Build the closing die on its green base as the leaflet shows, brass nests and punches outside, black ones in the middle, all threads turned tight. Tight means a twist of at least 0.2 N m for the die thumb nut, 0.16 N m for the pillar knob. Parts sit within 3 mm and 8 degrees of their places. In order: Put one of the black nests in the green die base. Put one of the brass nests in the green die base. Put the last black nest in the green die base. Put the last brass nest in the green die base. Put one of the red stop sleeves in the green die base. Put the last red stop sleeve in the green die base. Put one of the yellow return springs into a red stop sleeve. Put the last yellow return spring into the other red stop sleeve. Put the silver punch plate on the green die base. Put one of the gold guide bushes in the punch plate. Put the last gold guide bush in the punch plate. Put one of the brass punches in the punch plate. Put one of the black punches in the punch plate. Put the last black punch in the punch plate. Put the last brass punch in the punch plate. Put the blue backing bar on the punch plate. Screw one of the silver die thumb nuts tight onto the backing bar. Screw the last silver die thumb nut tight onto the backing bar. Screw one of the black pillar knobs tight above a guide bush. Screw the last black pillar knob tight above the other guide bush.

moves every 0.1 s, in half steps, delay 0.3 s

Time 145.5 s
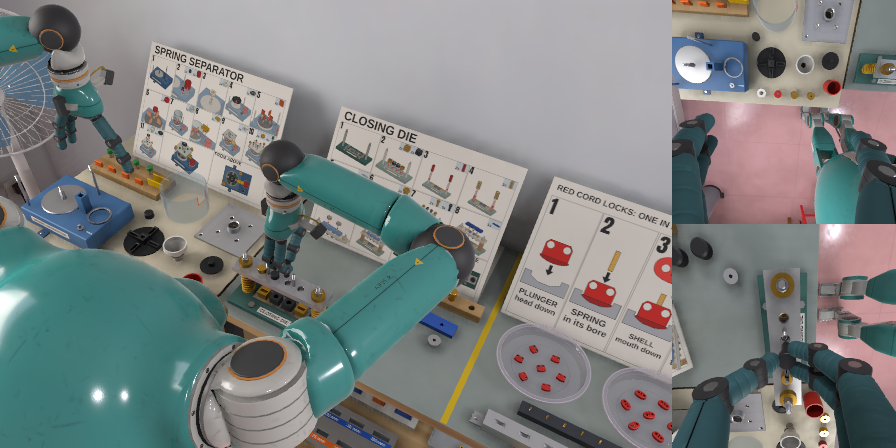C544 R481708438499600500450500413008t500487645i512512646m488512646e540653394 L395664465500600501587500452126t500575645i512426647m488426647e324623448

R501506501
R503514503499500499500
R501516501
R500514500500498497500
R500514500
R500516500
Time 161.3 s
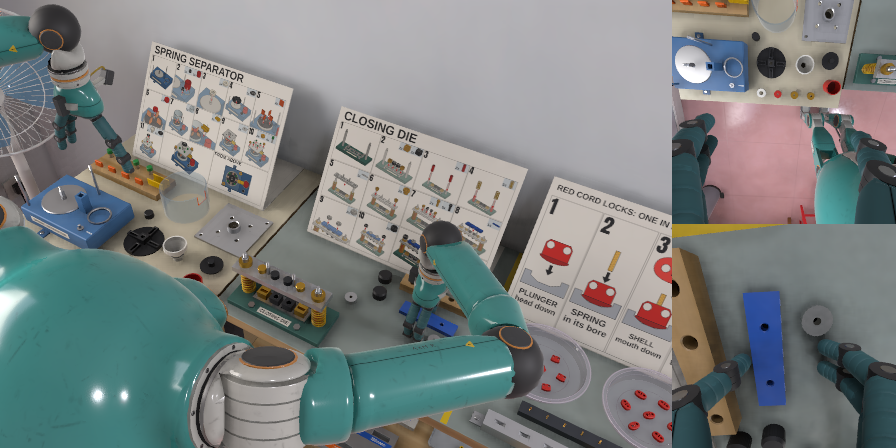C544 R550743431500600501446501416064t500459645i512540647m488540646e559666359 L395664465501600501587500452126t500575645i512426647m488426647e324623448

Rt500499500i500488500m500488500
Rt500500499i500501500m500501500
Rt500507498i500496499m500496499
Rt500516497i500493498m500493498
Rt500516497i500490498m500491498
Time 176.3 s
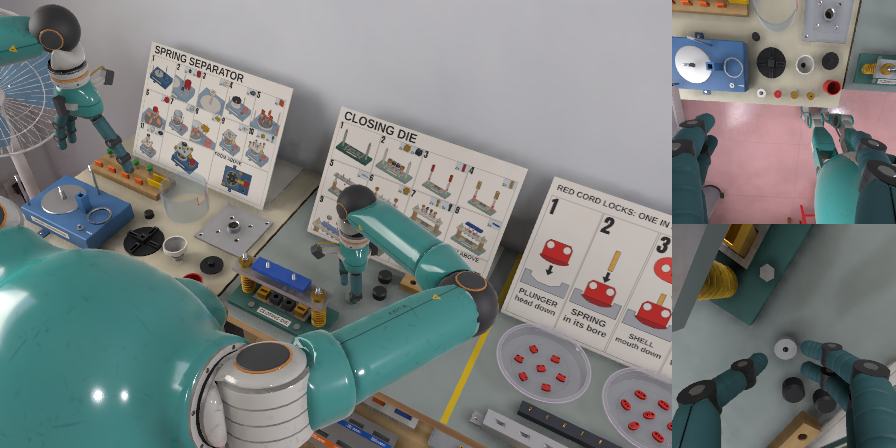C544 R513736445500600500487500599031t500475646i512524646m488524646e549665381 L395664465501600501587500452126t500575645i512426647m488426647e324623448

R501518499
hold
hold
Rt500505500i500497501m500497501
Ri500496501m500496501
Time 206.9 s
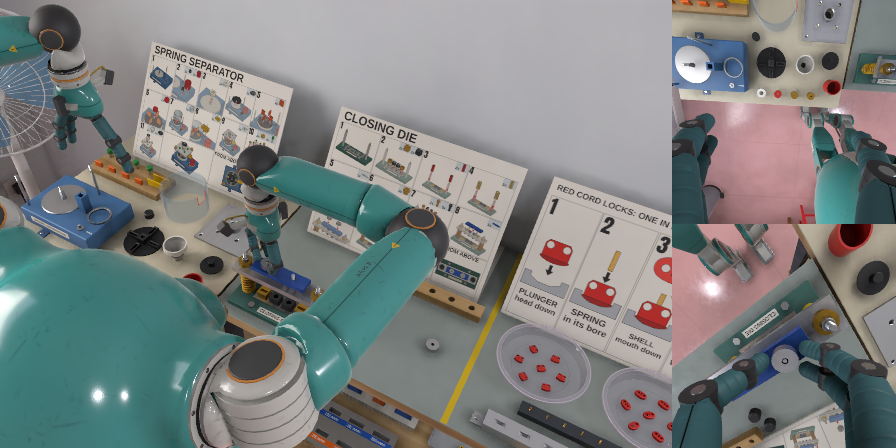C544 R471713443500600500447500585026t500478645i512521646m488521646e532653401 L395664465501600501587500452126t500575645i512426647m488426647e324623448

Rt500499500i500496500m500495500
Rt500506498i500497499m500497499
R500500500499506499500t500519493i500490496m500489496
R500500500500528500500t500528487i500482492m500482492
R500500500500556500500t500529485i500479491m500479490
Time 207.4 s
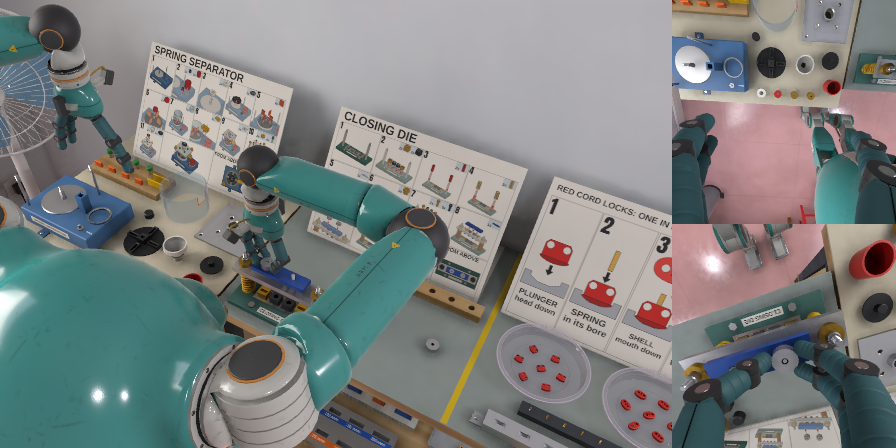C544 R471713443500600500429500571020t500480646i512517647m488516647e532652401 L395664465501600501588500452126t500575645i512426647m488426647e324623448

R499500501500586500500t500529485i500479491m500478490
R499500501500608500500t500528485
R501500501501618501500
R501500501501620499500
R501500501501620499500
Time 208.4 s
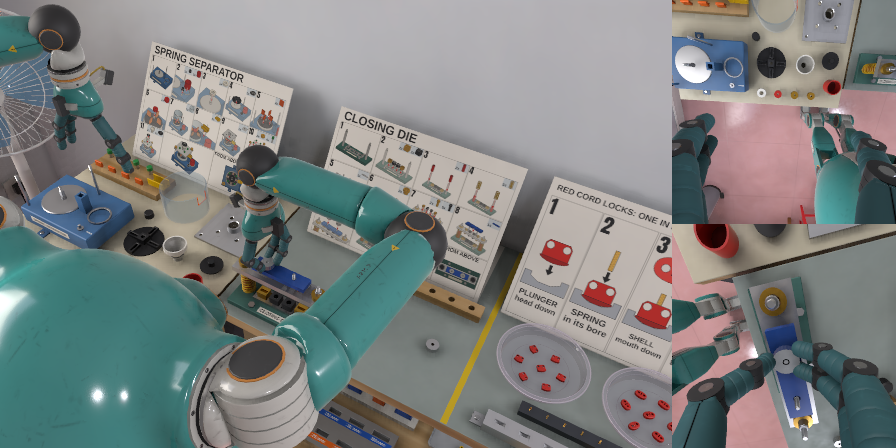C544 R471713443500600500564500577015t500484645i512515646m488516646e532654401 L395664465501600501588500452126t500575645i512426647m488426647e324623448

R501500499500554500500
R503500500500554500500
R503500500500554500500
R501500499500554500500
R501500499500554500500
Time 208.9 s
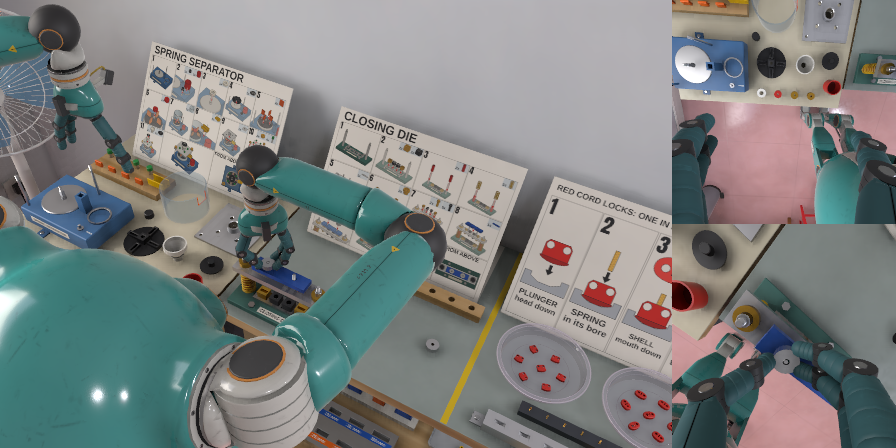C544 R471713444500600500598500520015t500484645i512515646m488516646e532655401 L395664465501600501587500452126t500575645i512426647m488426647e324623448

R503500497500552500500
R503500497500552500500
R501500499501554499500
R501500499501554499500
R501500499500554500500
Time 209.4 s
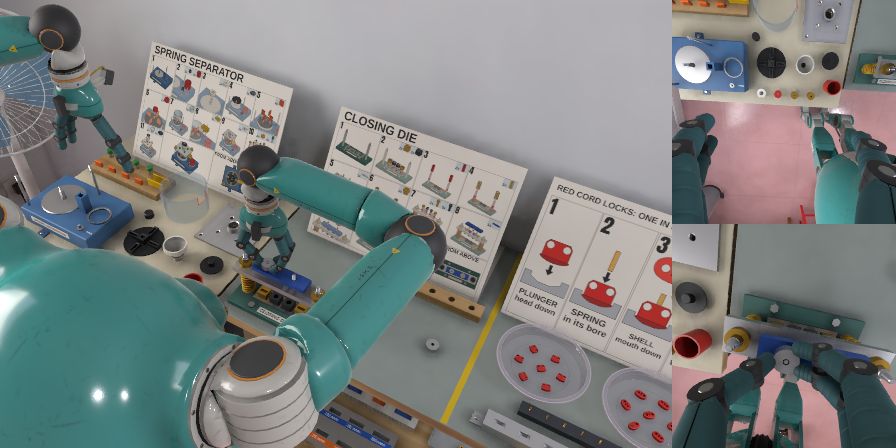C544 R471713444500600500596500471015t500484645i512515646m488516646e532656401 L395664466501600501588500452126t500575645i512426647m488426647e324623448

R501500499500554500500
R501500499500552500500
R500500497500552500500
R500498497500554500500
R500498497500554500500
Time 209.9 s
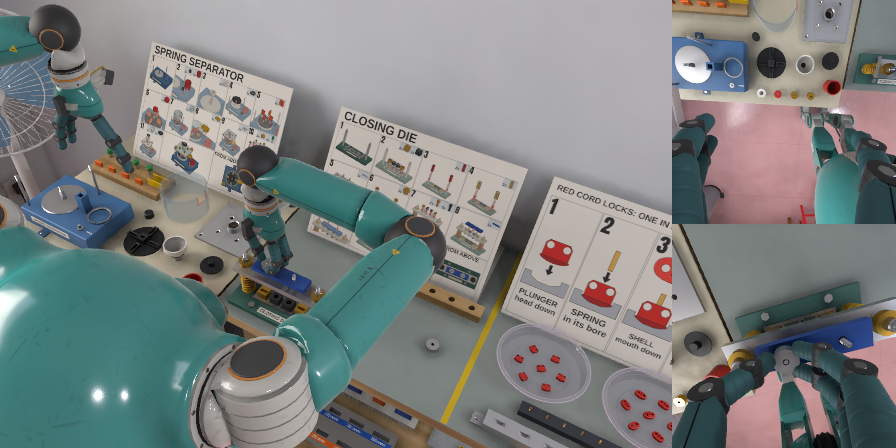C544 R471713444500600500570500428015t500484645i512515646m488516646e532657401 L395664465501600501587500452126t500575645i512426647m488426647e324623448

R500500497500554500500
R500500497500554500500
R500500497500554500500
R500500497500552500500
R500500497500550500500
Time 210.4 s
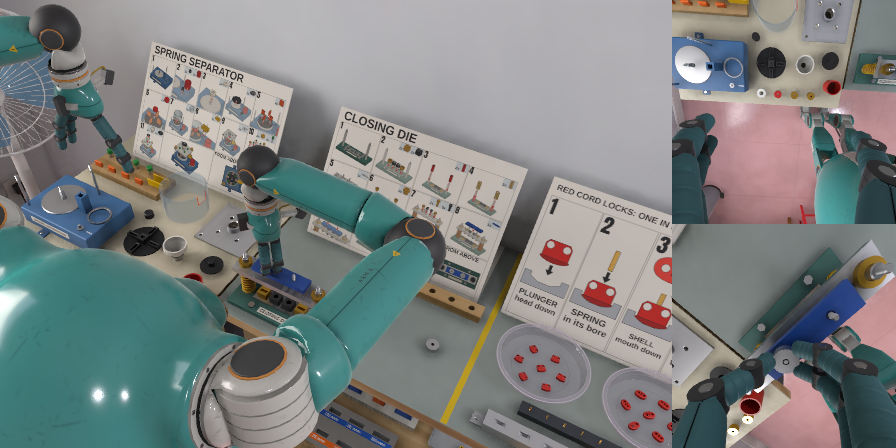C544 R471713444500600500527500404015t500484645i512515646m488516646e532658401 L395664466501600501587500452126t500575645i512426647m488426647e324623448

R499500499500540500500
R499500499499526501500
R499498499499520501500
R499498499500518500500m500477489
R500500500500494500500
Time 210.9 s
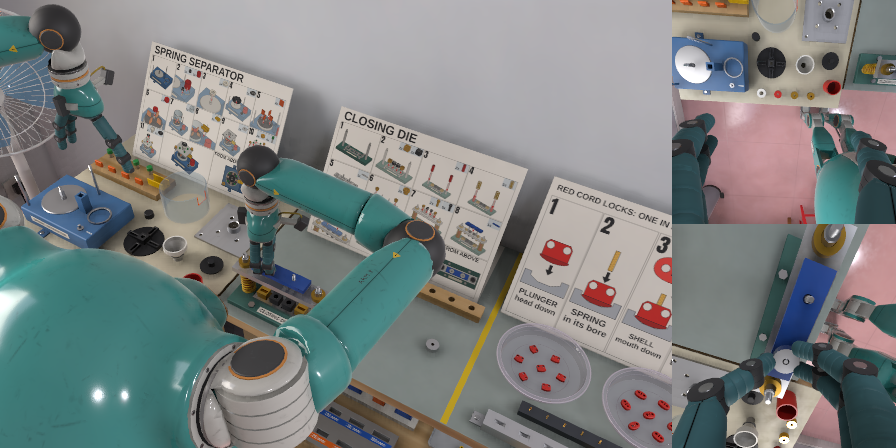C544 R471713444500600500487500401015t500484645i512515646m488516646e532659401 L395664466501600501587500452126t500575645i512426647m488426647e324623448

hold
hold
hold
hold
R499500499500510500500
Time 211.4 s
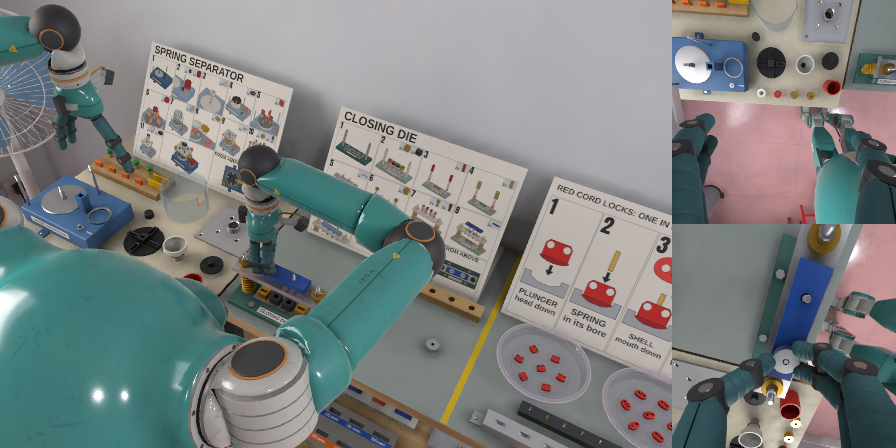C544 R471713444500600500483500402015t500484645i512515646m488516646e532659401 L395664465501600501587500452126t500575645i512426647m488426647e324623448

R499500499500518500500
R499500499500514500500
hold
hold
Rt500521490i500485494m500482493
Rt500508497i500495498m500494498
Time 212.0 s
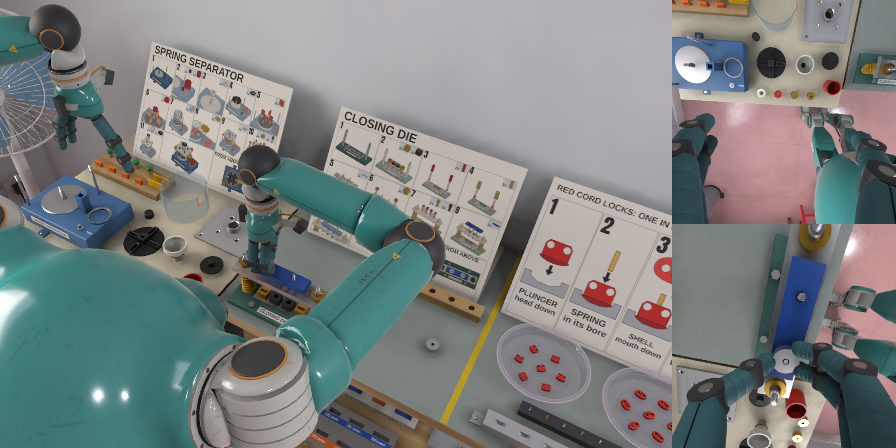C544 R471713444500600500475500403015t500484645i512515646m488516646e532659401 L395664465501600501587500452126t500575645i512426647m488426647e324623448

Rt500499500i500501500m500501500
Rt500498500i500502500m500502500
R500500500t500497500i500503500m500503500
Rt500497500i500504500m500504500
Rt500497500i500505500m500504500
Rt500497500m500503500
Rm500502500
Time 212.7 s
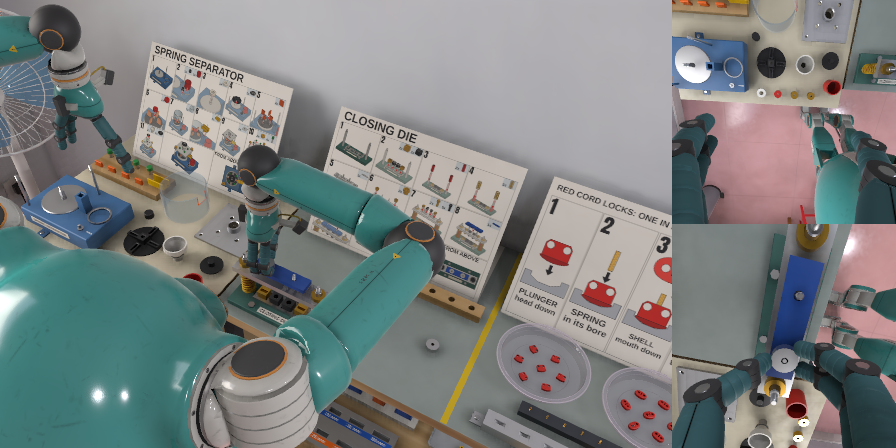C544 R471713444500600500474500403021t500480645i512518646m488518646e532659401 L395664465501600501587500452126t500575645i512426647m488426647e324623448

Rt500499500
hold
hold
R506482497500498500500t500499500i500501501m500501500
R517466494500494500500
R548466484500480500500m500501500
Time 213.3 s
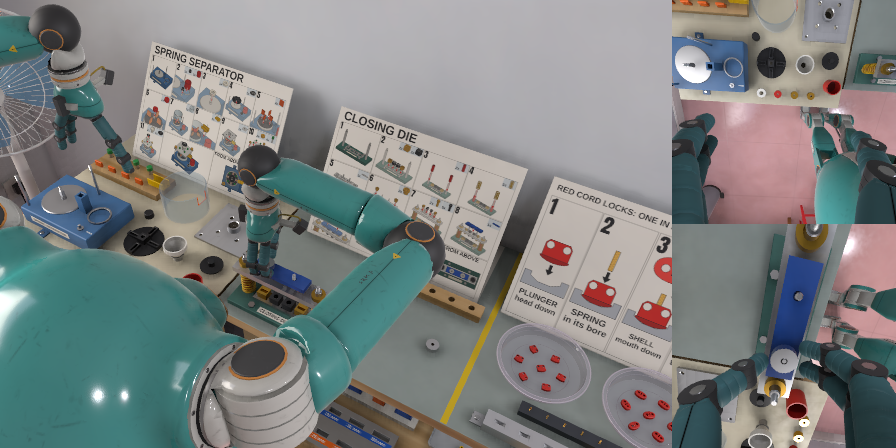C544 R471713444500600500474500403029t500476646i512522646m488522647e532659401 L395664465501600501587500452126t500575645i512426647m488426647e324623448

R581476472500464500500
R609484463500446500500
R620490459500430500500
R622496458497420500500
R618498460499414499500
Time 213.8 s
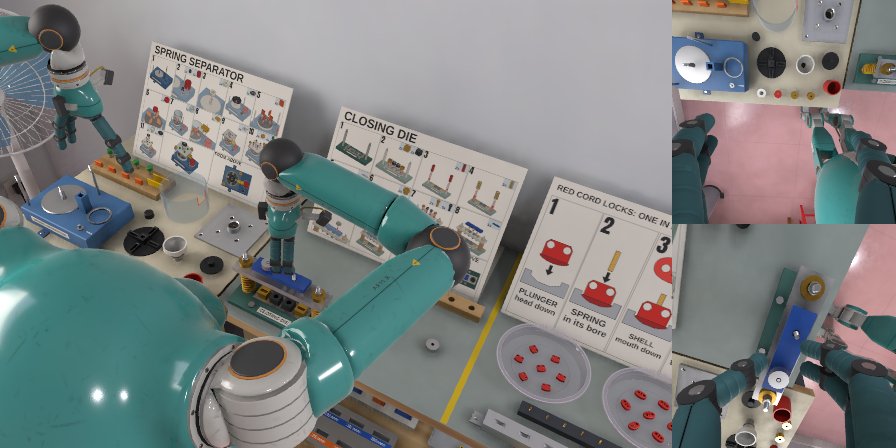C544 R484706439500600500494500400031t500475646i512524647m488523647e539655395 L395664465501600501587500452126t500575645i512426647m488426647e324623448

R612500463500412500500
R609504463500412500500
R608512464500412500500
R605520464500414500500
R599532467499420499500
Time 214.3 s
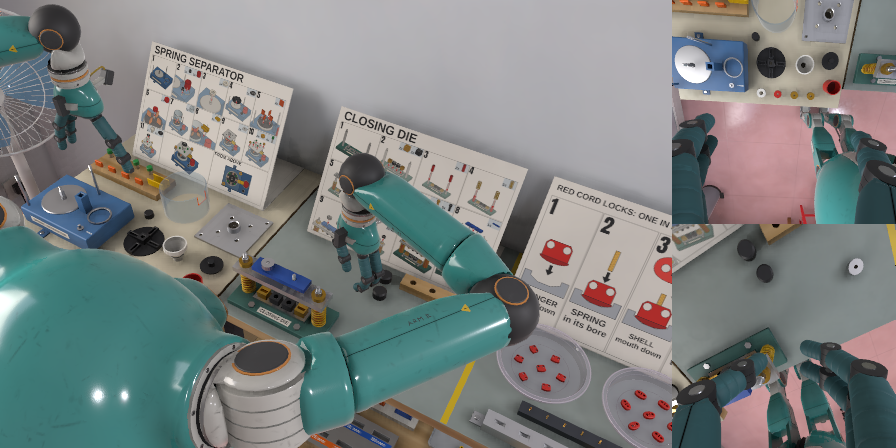C544 R516706429500600500564500423031t500475646i512524647m488523647e557652370 L395664465501600501587500452126t500575645i512426647m488426647e324623448

R588542470499428499500
R574554476500436500500
R563564480501444499500
R546574483501452499500
R532580489501458499500
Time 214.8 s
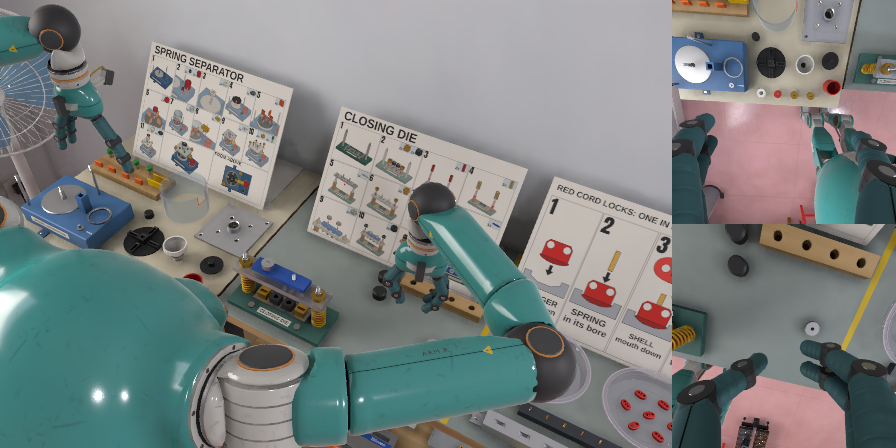C544 R542714420500600500599500486031t500475646i512524647m488523647e563652350 L395664465501600501588500452126t500575645i512426647m488426647e324623448

R518572495500470500500
R507556498500480500500
R503530500
hold
R500500500
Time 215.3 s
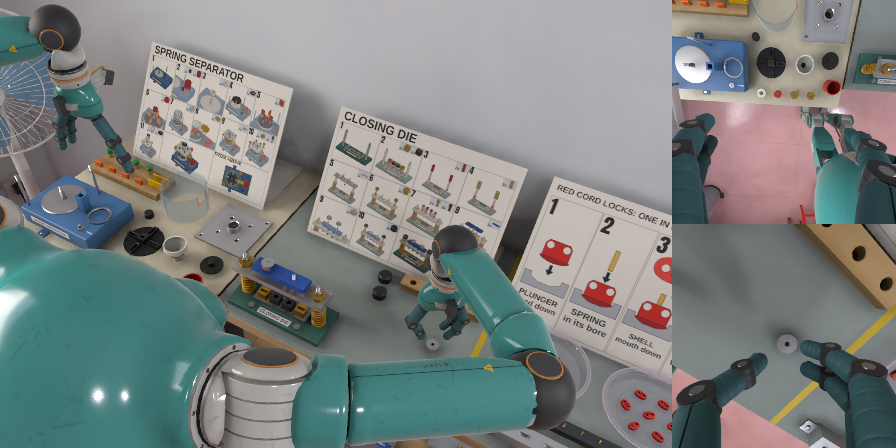C544 R552733417500600500597500523031t500475646i512524647m488523647e563659344 L395664465501600501588500452126t500575645i512426647m488426647e324623448

hold
R500502500
R500514500
R499528501499498499500
R499534501
R500530500500500500500
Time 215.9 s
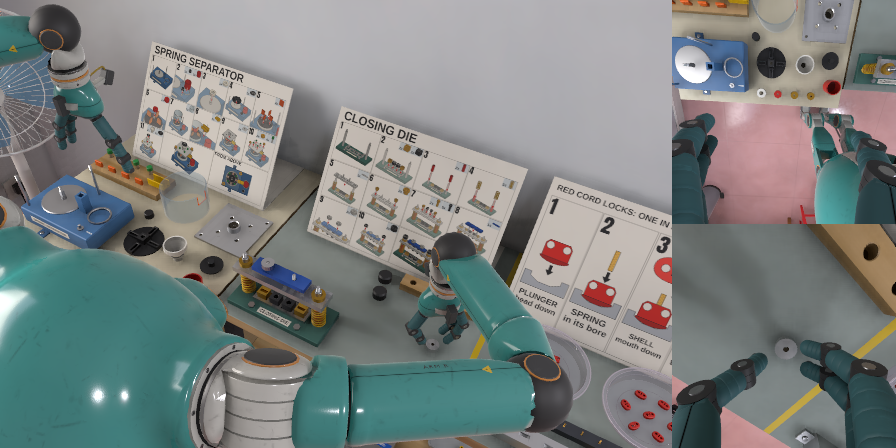C544 R552736417500600500597500526031t500475646i512524647m488523647e563661345 L395664465501600501587500452126t500575645i512426647m488426647e324623448

R501516499
R500506500
hold
Rt500504500i500495500m500496500
Rt500505500i500494500m500495500
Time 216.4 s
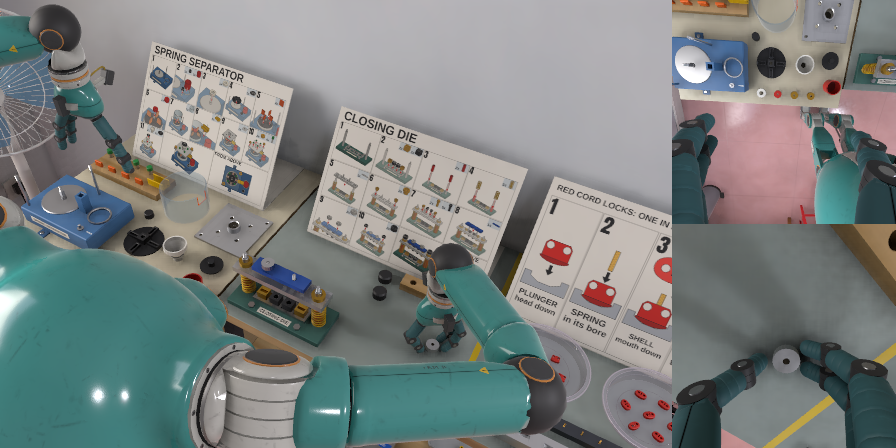C544 R552742417500600500597500526031t500475646i512524647m488523647e562664346 L395664465501600501587500452126t500575645i512426647m488426647e324623448

Rt500505500i500494500m500495500
Rt500505500i500494500m500495500
Rt500505500i500494500m500495500
Rt500501500i500494500m500495500
Rt500503499i500497499m500498499
Rt500507497i500494497m500496498
Rt500512495i500492496m500493497
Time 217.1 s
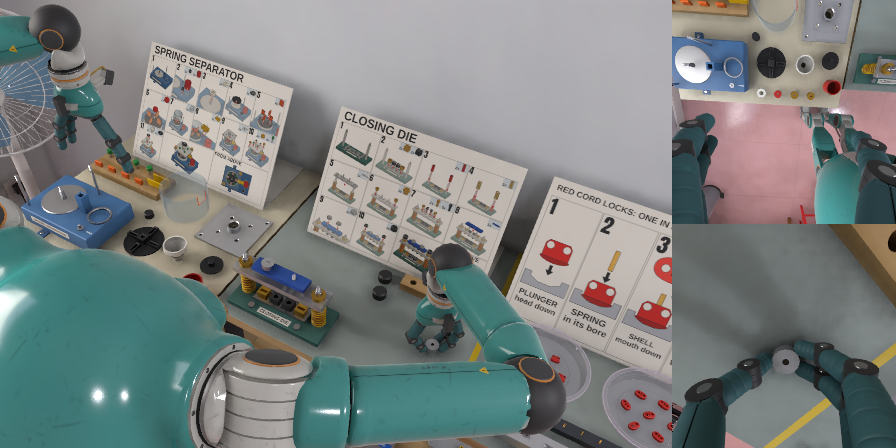C544 R552742417500600500597500526019t500481646i512517648m488517647e562664346 L395664465501600501587500452126t500575645i512426647m488426647e324623448

Rt500512495
Ri500491497m500492497
Rt500511496
hold
hold
R500478500500496500500
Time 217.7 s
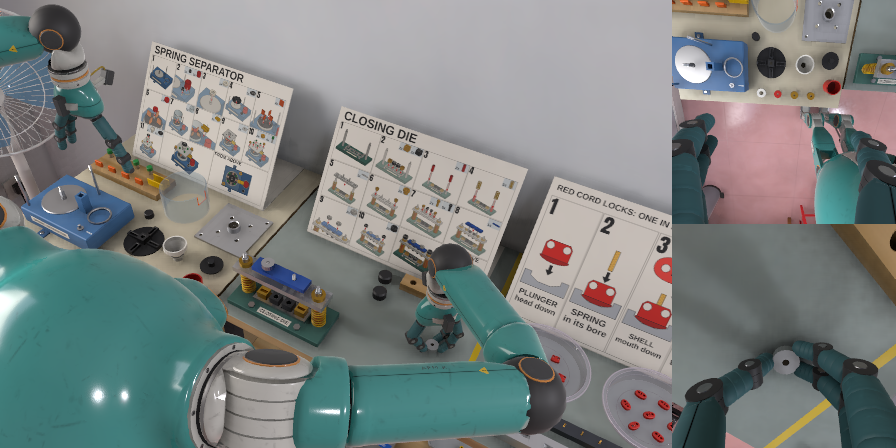C544 R552743417500600500597500526017t500483645i512516647m488516646e562664346 L395664465501600501587500452126t500575645i512426647m488426647e324623448

R499454501500490500500e504470498
R494428503500476500500
R486412503500464500500
R476410505500452500500
R466416510500446500500
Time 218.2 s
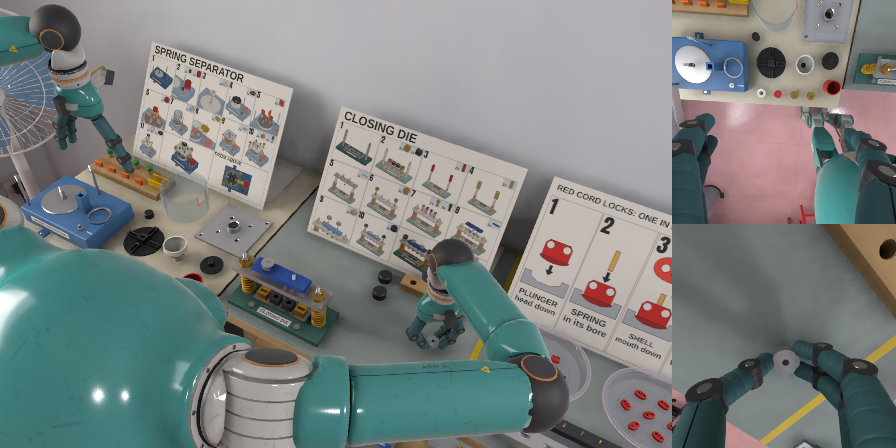C544 R552740417500600500596500528016t500483645i512516647m488516646e563661345 L395664465500600501587500452126t500575645i512426647m488426647e324623448

R455426513499442501500
R445436517499438501500
R436450519500434500500
R424460522500430500500
R414470524500426500500
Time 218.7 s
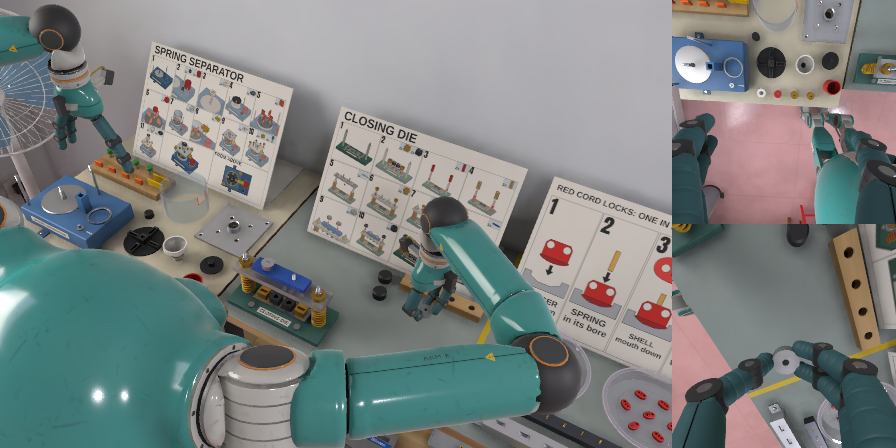C544 R544715419500600501574499568016t500483645i512516647m488516646e563651347 L395664465500600501587500452126t500575645i512426647m488426647e324623448

R409480527500422500500
R406492527500420500500
R400498530499420501500e471504577
R393500532499422501500
R391502532500426500500
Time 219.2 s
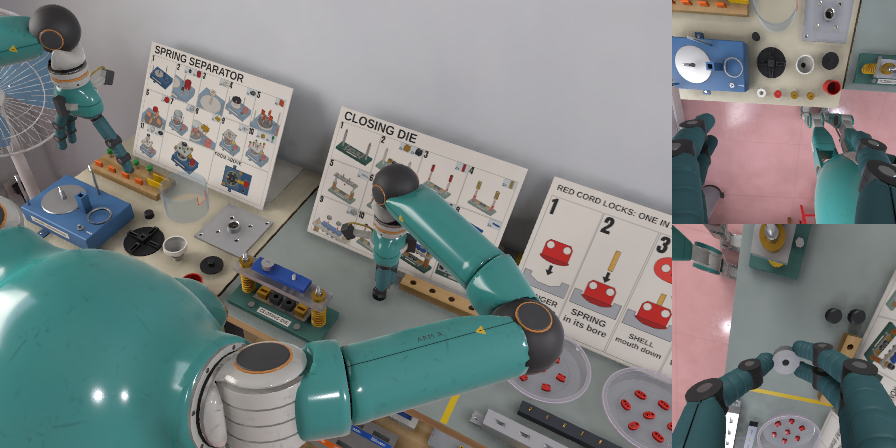C544 R523705425500600501515499599016t500483645i512516647m488516646e560650360 L395664465500600501588500452126t500575645i512426647m488426647e324623448

R392506530500436500500
R405508528500450500500
R431512521500468500500
R459516511501484501500
R482510505501494501500
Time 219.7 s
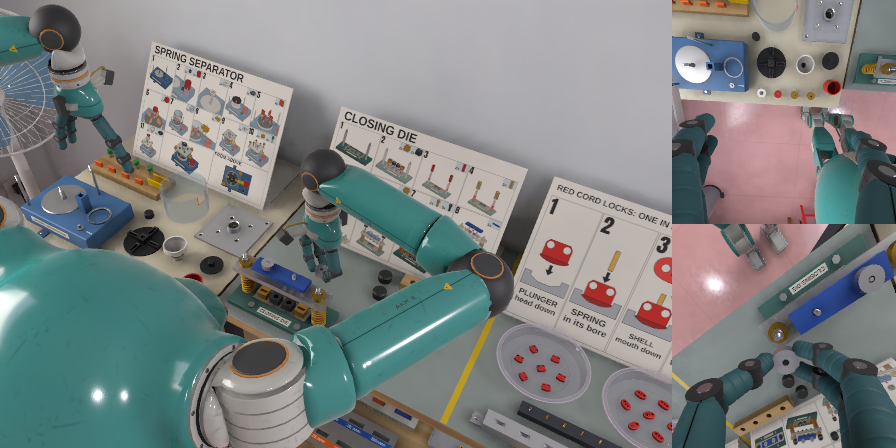C544 R495706433500600500448500585016t500483645i512516647m488516646e550653383 L395664465500600501588500452126t500575645i512426647m488426647e324623448

hold
hold
hold
R501506499
R501512499499500499500
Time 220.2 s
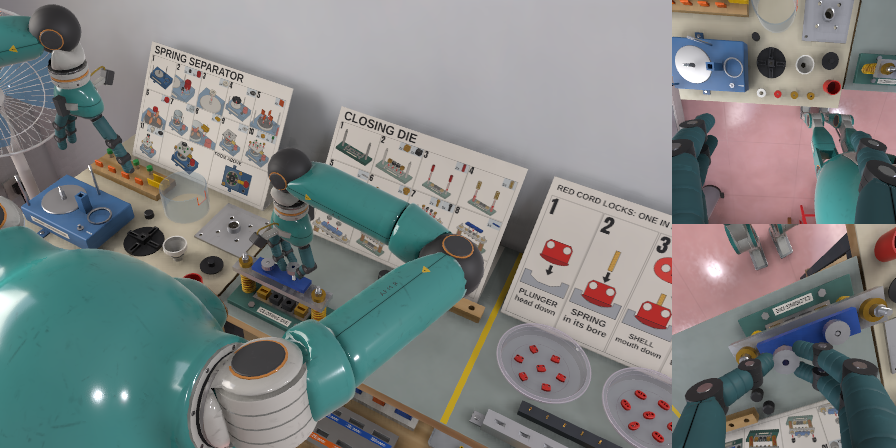C544 R484708436500600500434499576016t500483645i512516647m488516646e543655390 L395664465501600501587500452126t500575645i512426647m488426647e324623448

R501516499
R500516500
R500514500
R500512500
hold
hold
